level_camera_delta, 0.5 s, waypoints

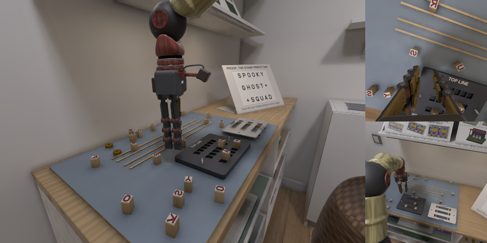R -24 184 421, 2 100 0, 28 -1 96, 28. Camera 261, -1 31 95, 100 3 0

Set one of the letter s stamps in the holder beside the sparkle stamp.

R447506487500540501500
